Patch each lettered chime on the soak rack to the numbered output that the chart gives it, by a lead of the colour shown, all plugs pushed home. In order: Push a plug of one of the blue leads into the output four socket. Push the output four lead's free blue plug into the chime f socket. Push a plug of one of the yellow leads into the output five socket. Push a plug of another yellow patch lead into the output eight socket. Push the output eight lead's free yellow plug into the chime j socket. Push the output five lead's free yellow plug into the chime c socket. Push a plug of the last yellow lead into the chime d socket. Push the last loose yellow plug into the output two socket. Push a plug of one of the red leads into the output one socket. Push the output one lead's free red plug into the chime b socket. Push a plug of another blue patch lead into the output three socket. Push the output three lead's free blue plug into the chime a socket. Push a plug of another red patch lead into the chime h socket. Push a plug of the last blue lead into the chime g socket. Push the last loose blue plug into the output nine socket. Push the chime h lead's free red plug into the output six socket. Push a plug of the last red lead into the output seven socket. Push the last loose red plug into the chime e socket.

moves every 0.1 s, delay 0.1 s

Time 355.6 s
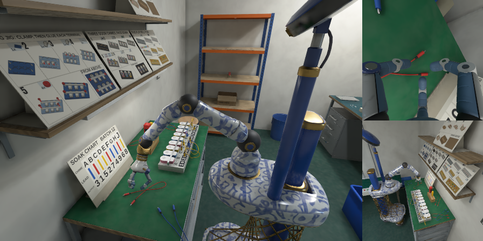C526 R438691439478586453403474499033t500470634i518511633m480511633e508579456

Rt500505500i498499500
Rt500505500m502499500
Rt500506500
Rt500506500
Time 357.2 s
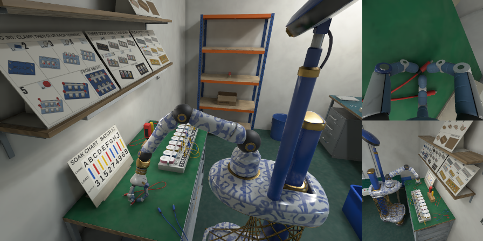C526 R437708433478586453403475499020t500482632i515509632m484509632e502592454

hold
hold
Rt500504501i496497500m503497501
hold
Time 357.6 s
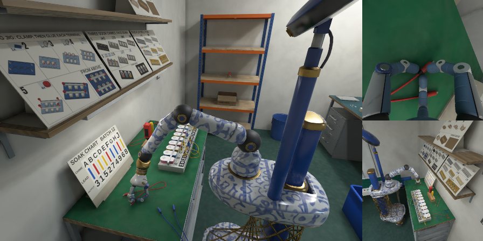C526 R437708433478586454403475500019t500483632i515509632m485510632e502592454

hold
Rt500504500i496498500m503496500
R499504500t500504500i500501500m504496500
Rt500504500
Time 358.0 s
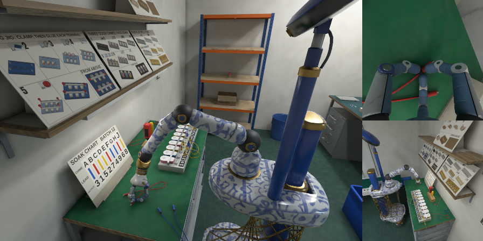C526 R437708433478586454403475500011t500488632i513507632m488508633e502592454

Rt500504500m504497500
Rt500504500m499499500
Rt500500499i499499500m501498499
Rt500502498i495497497m504496496
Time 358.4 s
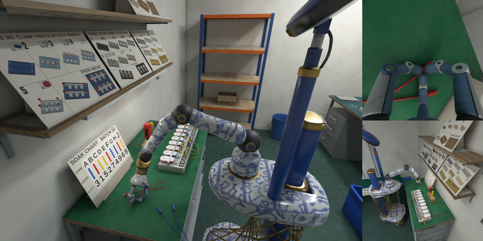C526 R437709433477586454403474500008t500491633i513508632m491507633e502592454

R500502499
R501499499
R501495499i498499499
R500489499i500500501
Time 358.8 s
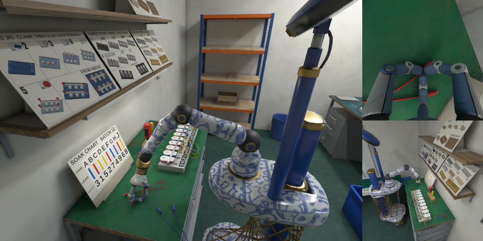C526 R437708433477586454403474500005t500491632i510506630m491507632e502591454

R500483500t500503498i498499500m505496497
R500479500t500504497i497498499m506495496
R500477500
R500476500t500505497
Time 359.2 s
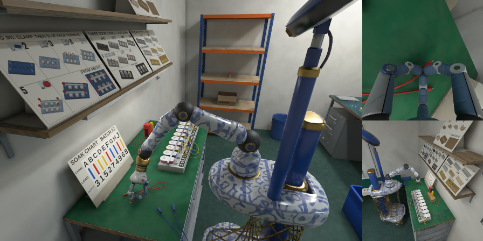C526 R437701433477586454403474500004t500491632i509505630m491506633e504585453

R500481500
R500490500
hold
Rt500505497i498499500m507494495
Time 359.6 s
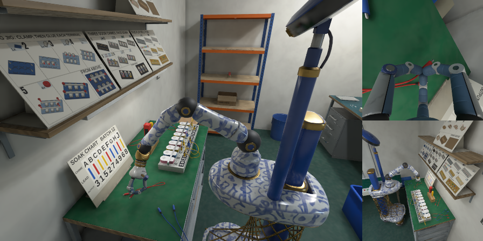C526 R437695433478586454403474500002t500491632i507504629m492507633e506582452

hold
hold
hold
R502490501
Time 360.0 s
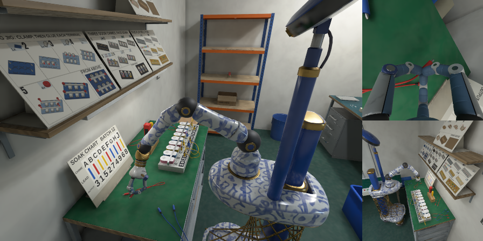C526 R437695433478586454403475499002t500491633i507504629m492507633e506582452

R504478504501500500500
R509465509505500499500
R514458513510499497500
R518457517515499494500t500507495i497498498m508493493
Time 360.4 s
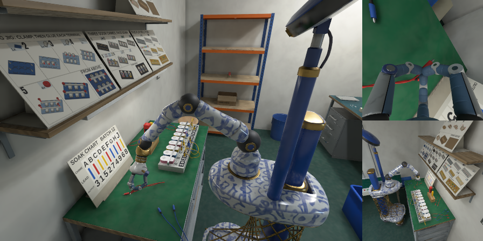C526 R439685435478588458403475498002t500491633i507504629m492507633e512572449

R521460520518499493500i496498498m509493493
R524465523520499492500t500508495i496498497m510492492
R527470526521498491500e521481469
R529476528521498491500
